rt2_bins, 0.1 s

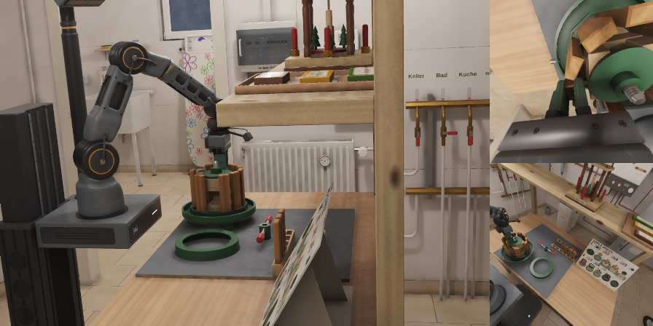R 374 270 184, 0 0 -100, 0 -100 0, 13. Base. Camera 875 -1728 657, -20 95 -22, 98 19 -6

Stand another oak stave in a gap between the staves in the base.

0 128 128 128 129 128 128 179 128 128 128
